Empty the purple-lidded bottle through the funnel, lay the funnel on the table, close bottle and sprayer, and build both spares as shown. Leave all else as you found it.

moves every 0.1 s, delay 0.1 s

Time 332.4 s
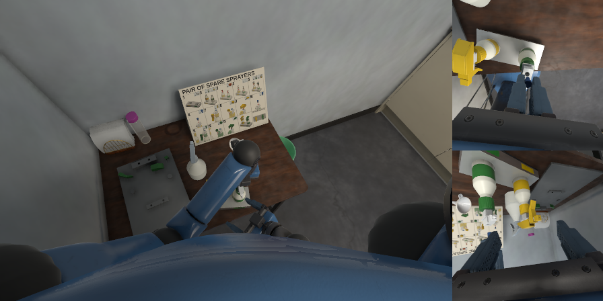C561 R511687292436556552437500423094e586623197 L515689319500600500599500513012e464645260

L500501500
L499503500
L499505500
L499506500
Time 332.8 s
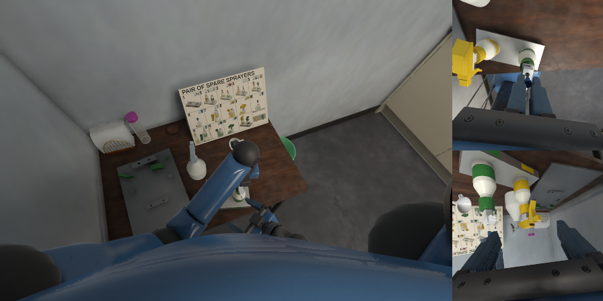C561 R511687292436556552437500422094e586623197 L515690319500600500599500513012e464645260

L499507500
L500508500
L500507500
L500505500
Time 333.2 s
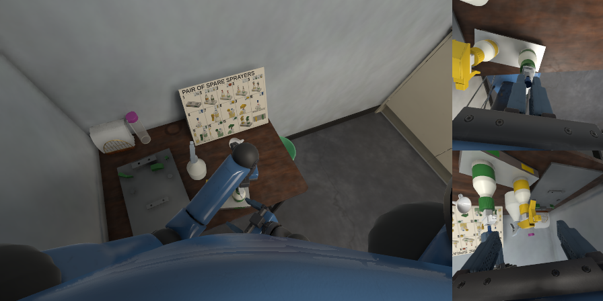C561 R511687292436556552437500423094e586623197 L515693319500600500599500513012e463646259

L500503500
hold
hold
L500500500
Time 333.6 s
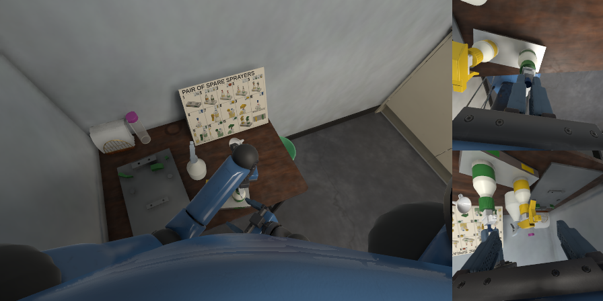C561 R511687292436556552437500423094e586623197 L515694319500600500599500513012e463646259

hold
hold
L500500500
L500501500
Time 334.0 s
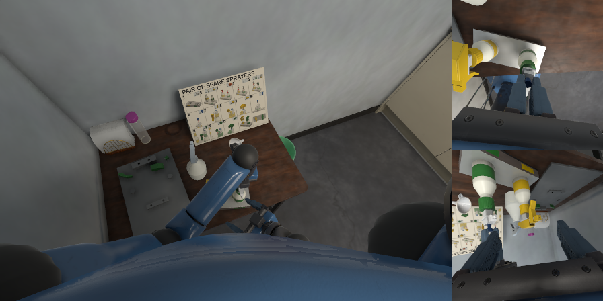C561 R511687292436556552437500422094e586623197 L515694319500600500599500513012e463646259

L500502500
L500503500
L500504500
L500504500
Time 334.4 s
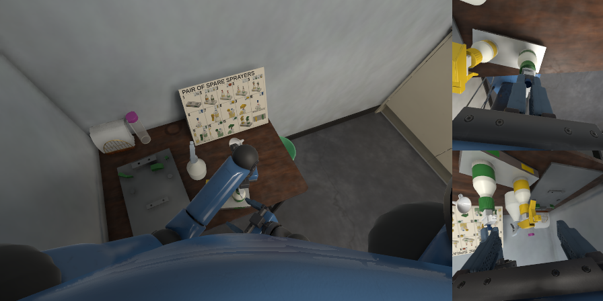C561 R511687292436556552437500422094e586623197 L515695319500600500599500513012e463646259

hold
L500501500500500500515
L500501500500500500511
hold
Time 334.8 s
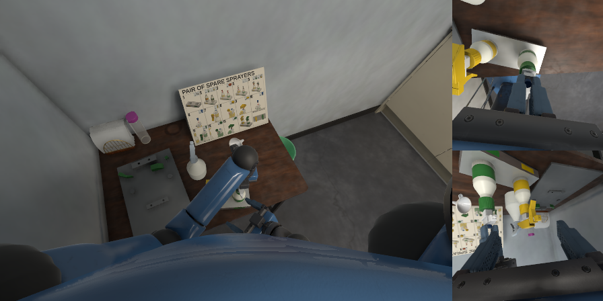C561 R511687292436556552437500423094e586623197 L515697319500600500599500513012e463646259

hold
hold
hold
L500499499
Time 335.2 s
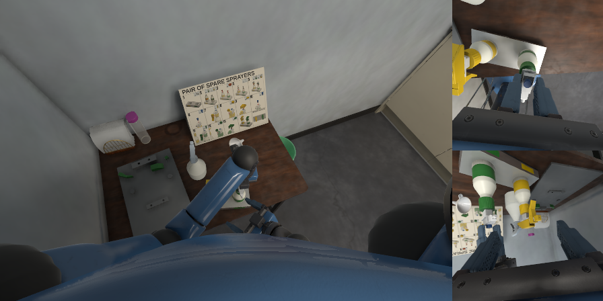C561 R511687292436556552437500422094e586623197 L515697319500600500599500513023e463646259

L500496499
L500492500
L499487501501496500500
L499482501501491500500
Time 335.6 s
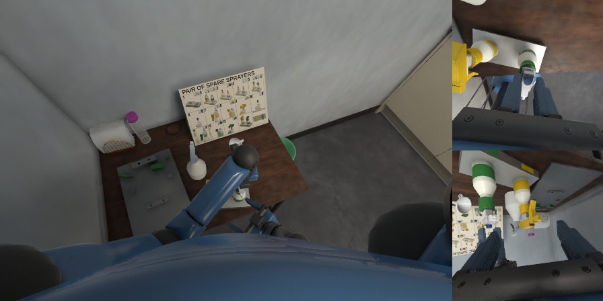C561 R511687292436556552437500422094e586623197 L515694319500600500599500514023e463646259

L497479502502483498500
L494477504503475497500
L489479506503467496500
L484482509503462495500
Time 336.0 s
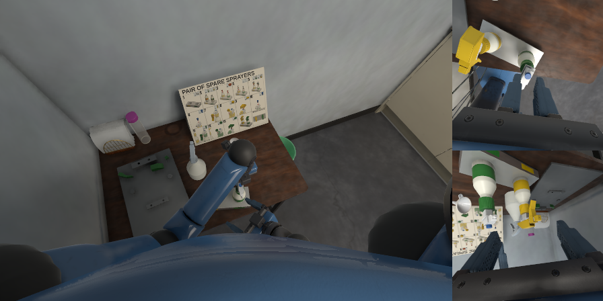C561 R511687292436556552437500422094e586623197 L513685321503600505590495543023e462646258

L479485513503459494500
L475487516503458493500
L471490519503459492500
L468492521502459492500
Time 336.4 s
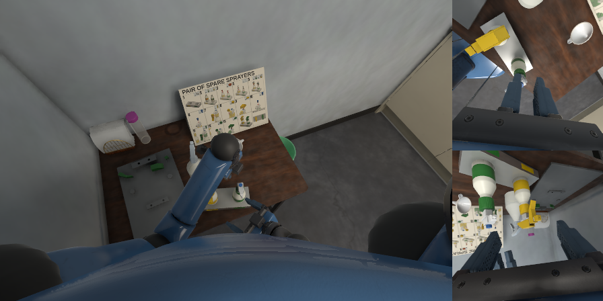C561 R511687292436556552437500422094e586623197 L503678326508599513547485587023e458647256

L466495522501459491500
L466498523500459490500
L465500524500459490500
L465501524499459489500
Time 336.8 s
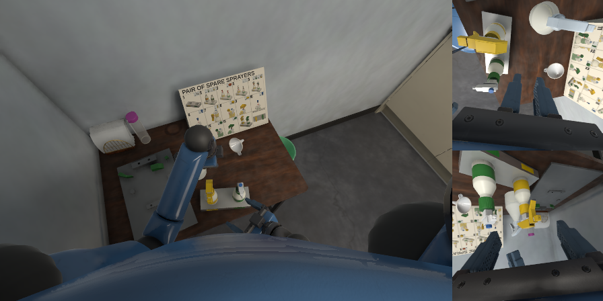C561 R511687292436556552437500422094e586623197 L488677336512597520484482597023e454648255

L465502523499460488500
L466502522499461488500
L469501519498464489500
L475500515499470490500
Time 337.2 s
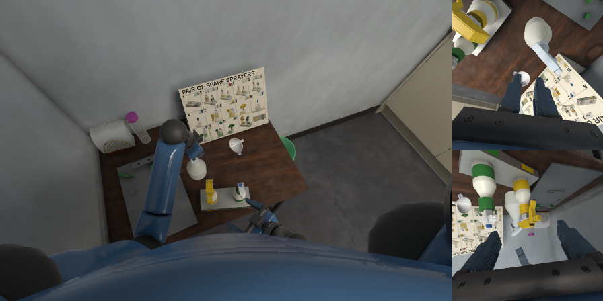C561 R511687292436556552437500422094e586623197 L473678346516595526430492571023e450648256

L482500511499479493500
L489500506499487496500
L495499503500493498500
hold
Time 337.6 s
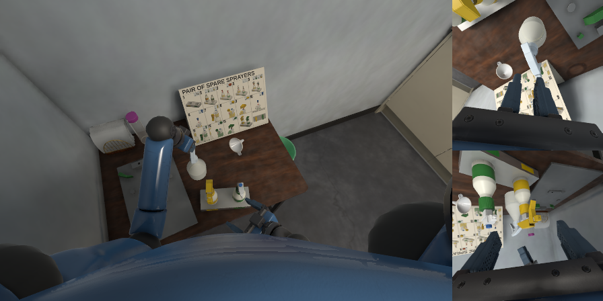C561 R511687292436556552437500422094e586623197 L466678350517594529412501548023e449647257

hold
B500500499
B503501490
L500500500 B507502473
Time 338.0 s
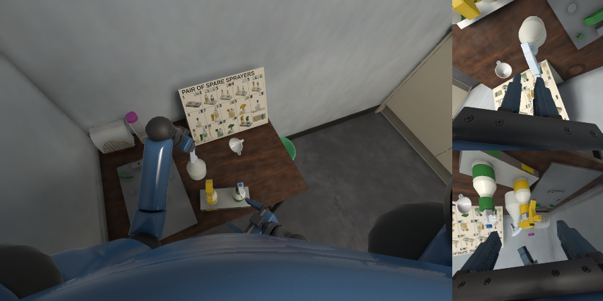C561 R511687292436556552437500423094e586624198 L466678350517594530412501547023e449648258

B511503457
B514503446
B516503441
B515503444
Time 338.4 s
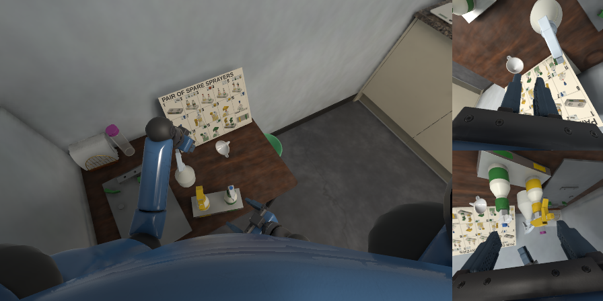C561 R512687292436556552437500423094e586623197 L466678350517594530412501547023e449647257

B512503454
B507502470
B502501487
hold
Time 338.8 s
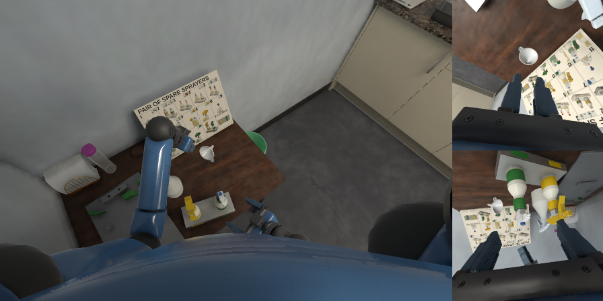C562 R511688291436556552437500422094e586623196 L466678350517594529412501547023e449647256

hold
hold
hold
L499501501
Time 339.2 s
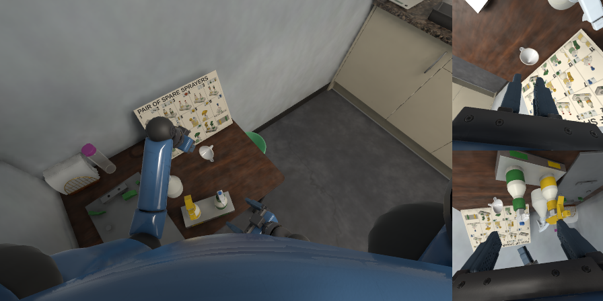C561 R511687292436556552437500422094e586624198 L466678350517594530412501547023e449648258

L493502498499496500500
L485503494499492500504
L472505489498485500500
L459508485496478500500
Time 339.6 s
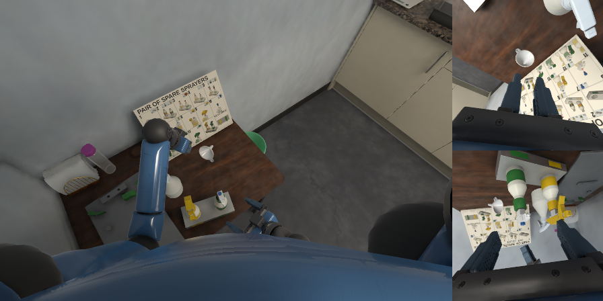C561 R511687292436556552437500422094e586623197 L459679348513595530406502535023e448648254

L448512481494472500500
L443515478493468500505
L441516477492466499500
L441517475492466499500
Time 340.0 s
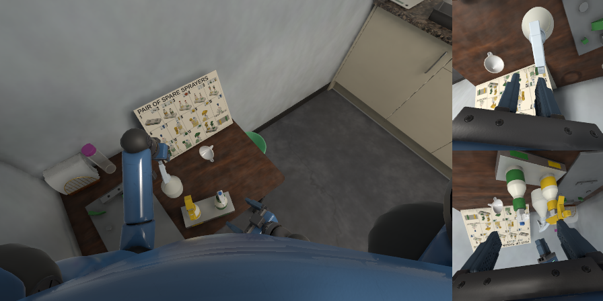C561 R511687292436556552437500422094e586623197 L435685338502597523401505489028e446649248

L443519474492466499500
L444520473493466499500
L444521473493466499503
L445523472494466499500
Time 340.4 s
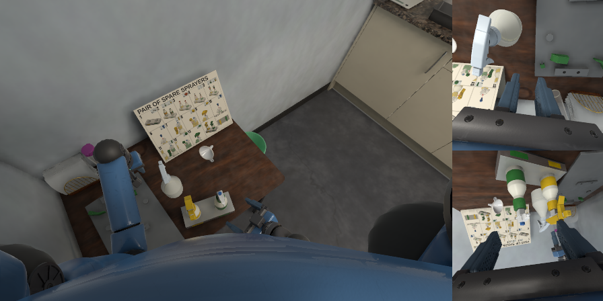C561 R511687292436556552437500422094e586623197 L413693328496599513416504447031e445649247

L447525473495466499494
L448526473495466499500
L449528473496466499500
L451531473498465499504
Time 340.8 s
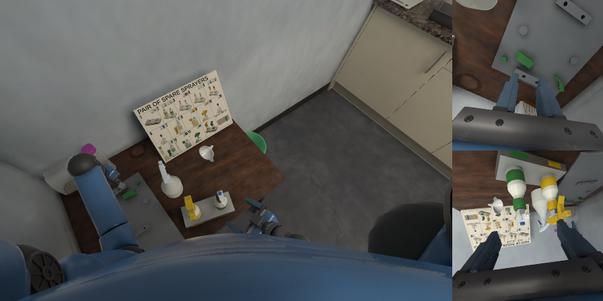C561 R511687292436556552437500422094e586623197 L388706314495600502459500409025e440648250

L454534475499464498500
L458536477500464498500
L465535482500466498500
L474532486500470499500
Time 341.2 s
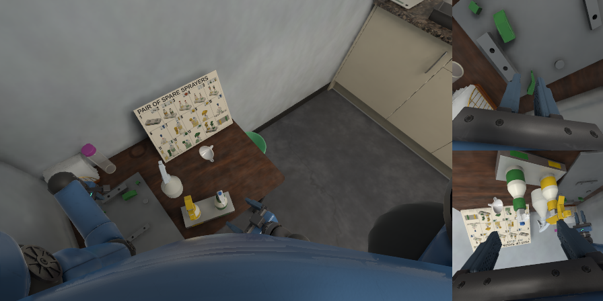C561 R511687292436556552437500422094e586623197 L371719304498600500505500400025e433647253

L484523492501478499500
L492514496501486500500
L497506499
L500502500500498500500
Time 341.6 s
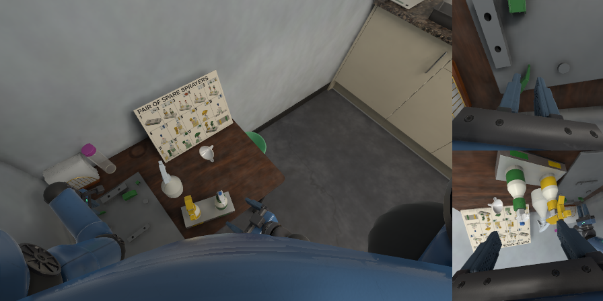C561 R512687292436556552437500422094e586623197 L365728301500600500534500406025e427645255

hold
hold
L500503500
L500506500
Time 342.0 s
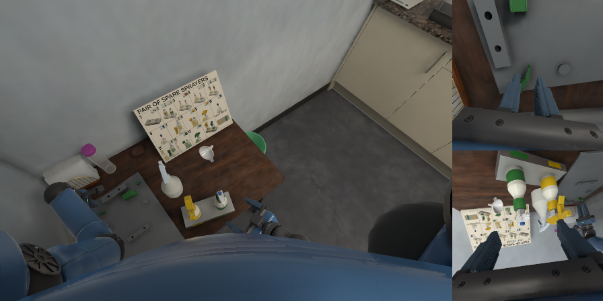C561 R511687292436556552437500422094e586623197 L365729301500600500535500406025e426645256

L500511500
L500515500
L501517499
L500517500
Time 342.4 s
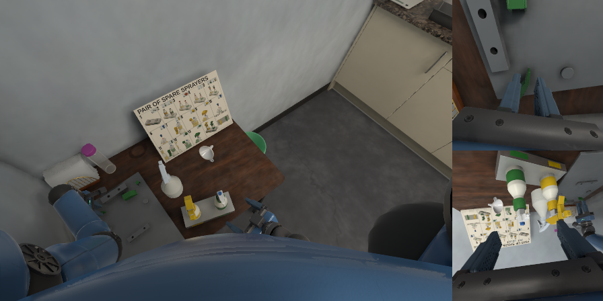C561 R511687292436556552437500422094e586623197 L365734301500600500535500406025e425645257

L500515500
L500511500
L500506500
L500503500
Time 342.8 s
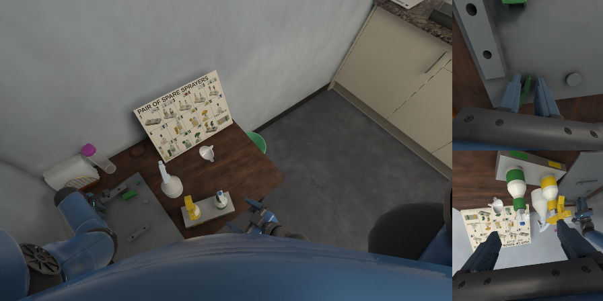C561 R511687292436556552437500422094e586623197 L365740301500600500535500406025e422643259

hold
hold
L500500500500500501475
hold
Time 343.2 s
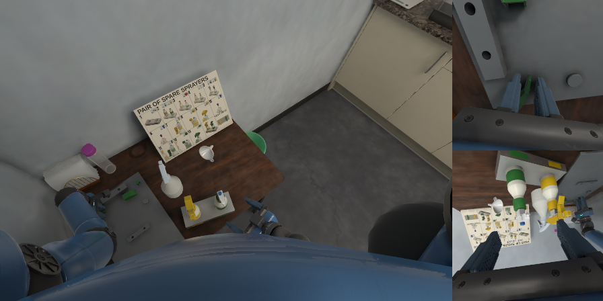C561 R511687292436556552437500422094e586623197 L365741301500600500535500406025e422643259

hold
hold
hold
hold
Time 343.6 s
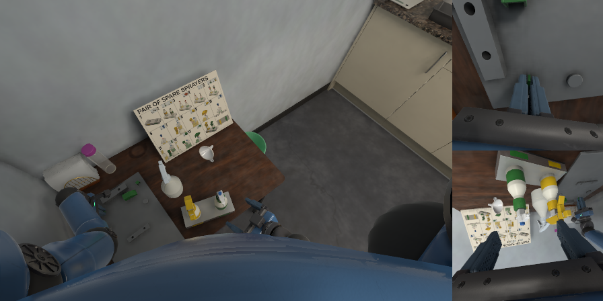C561 R511687292436556552437500423094e586623197 L365741301499600500535500406007e422643259

hold
hold
R500498503502498498494 L500496500
R499495508505495495478 L500492500500501500500
R496491516509490490500 L501487500500505501500
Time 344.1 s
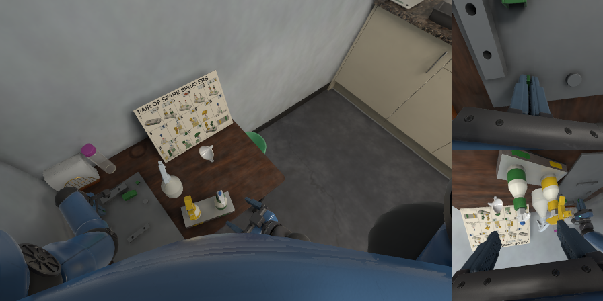C561 R511687293436557552440505420094e583624196 L365739301499600500534500406007e423644258

R494486522514485484460 L501481501499511503500
R492483527518479479471 L503476503498519505500
R489480529521476477473 L507472506498527508500
R486479529522474476500 L513470511499534509500
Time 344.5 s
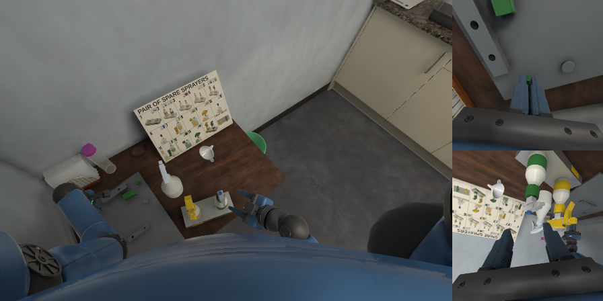C561 R508679304438561549472541413038e576632204 L367729302492600499507500400007e431647254

R484479526522473476500 L518469515499538510500
R483480523521472476500 L524467518501540509500
R482482521521471476500 L530466521503541508500
R482483520521471477500 L536467523505541506500
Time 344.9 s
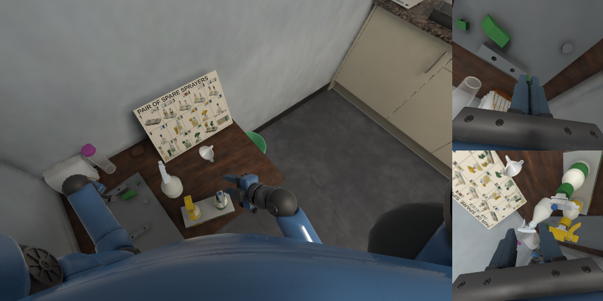C561 R500671315442568545527568432038e572641219 L377714310480597510450498413007e442649246

R481484519520470477503 L542467525507541505500
R480484519519469477500 L546468525509541503500
R479484520518470478500 L549469525511541501500
R480485520515472480495 L552471524513540499500
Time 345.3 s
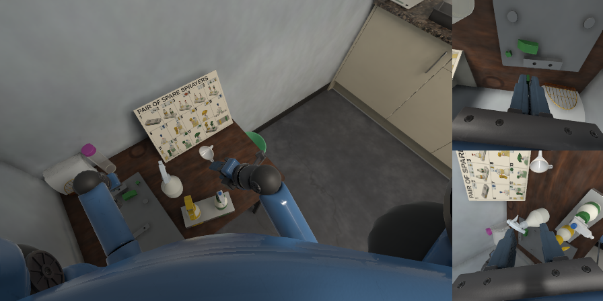C561 R492665323446574541568567470041e567646233 L394702319485594529413501451007e449649238

R481486517513476483500 L555473523514540498500
R485489512509482489500 L557476520515540496500
R490493508506489493505 L558477517516539495500
R496496504503495497500 L559478515517539493500
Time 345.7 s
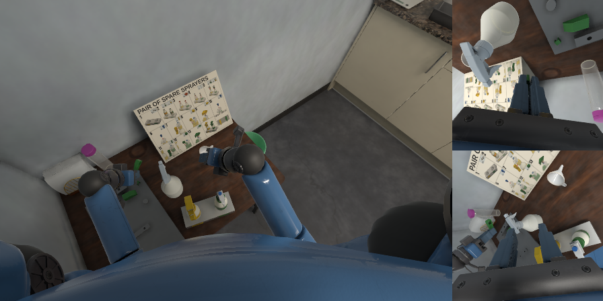C561 R485659329450579537586551508036e556649250 L421689330516584551402509517007e453648231

L561480512516539492500
L561482509515539491500
R500500500500500500500 L561484508515539490500
L560485507513539489500
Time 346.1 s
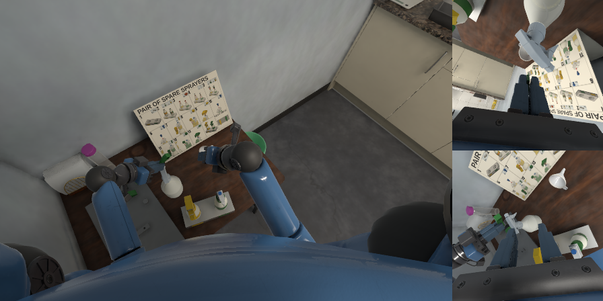C561 R484659330450578537586550509036e555649251 L444682334551570550424509564007e451649233

L559485505511539489500
L553487504509535490500
L545489503506530491500
L533491502504522493500
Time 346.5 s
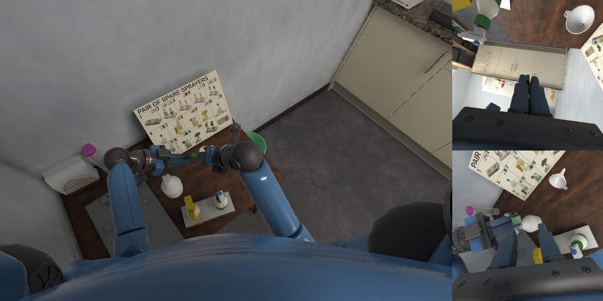C561 R484659330451579537586550509036e556649250 L468677336580555523470504595007e446649244

L521494501502514495500
L510497501501507498500
hold
L500499500
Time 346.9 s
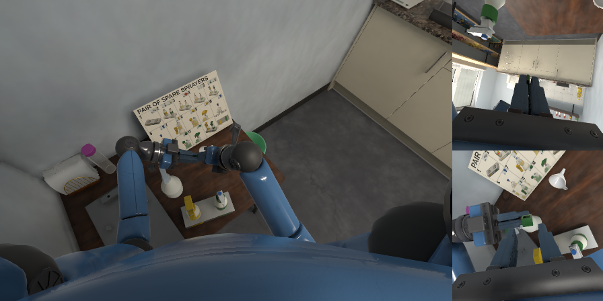C561 R484659330450579537586550509036e555649250 L476675336586550509488503599007e444648253

hold
R500500500
R499503502
R497506504499500500500
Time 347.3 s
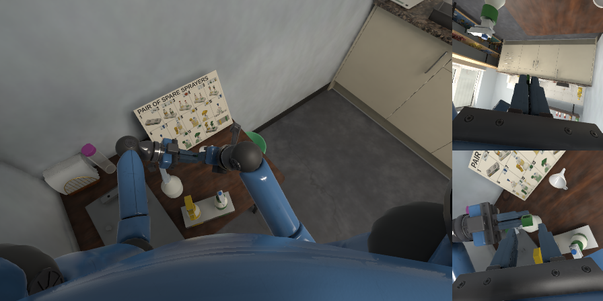C561 R484659330450579537586550509036e556649250 L476675337586550509488503599007e444648254

R494509505498500499500
R492512507
R491513507499500500500
R493512506499500500500
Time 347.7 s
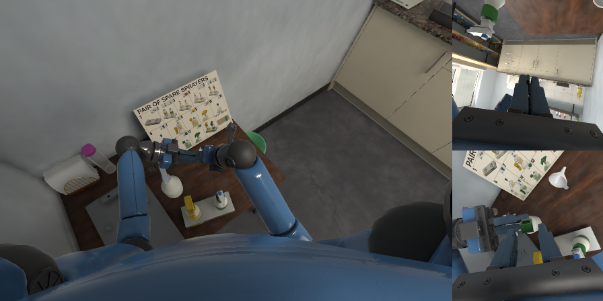C561 R481664332451580535587549508036e554649253 L476675337586550509488503599007e444648253

R495508504
R498504502
R499501500
hold
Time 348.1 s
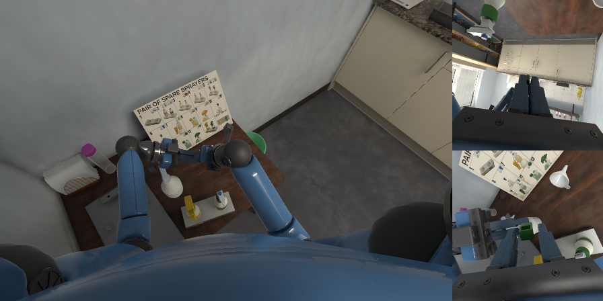C561 R479667334451580535587549508036e553649254 L476675337586550509488503599007e444648253

hold
R500500500500500500477
hold
hold
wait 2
